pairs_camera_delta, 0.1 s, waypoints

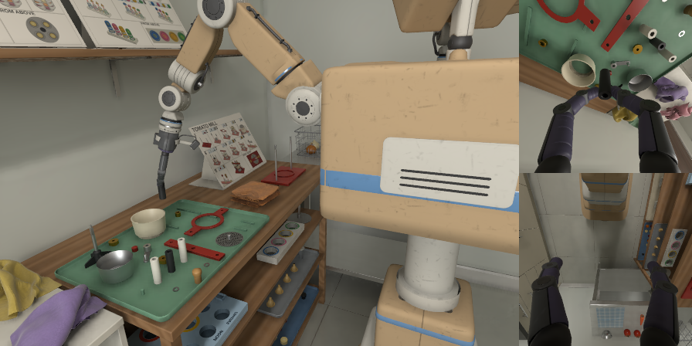R 483 -123 860, 5 94 32, -87 -11 47, 126, tips 0 -74 146, 0 74 147. L -284 21 930, -24 94 25, 21 31 -93, 13, tips 0 14 145, 0 -15 146. Base. Camera 518, -5 -94 -33

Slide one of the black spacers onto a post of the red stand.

R: position x=+0 y=+0 z=+0 rotation rx=+0.1 ry=+0.0 rz=+0.1 thumb thumb_x=+0 thumb_y=+0 thumb_z=+0 index index_x=+0 index_y=+0 index_z=+0 | L: position x=+8 y=-20 z=+25 rotation rx=+0.6 ry=+4.4 rz=+1.3 grip=-12 thumb thumb_x=+0 thumb_y=-15 thumb_z=-7 index index_x=+0 index_y=+21 index_z=-9 | base forward=+0 left=+0 turn_left=-0.1
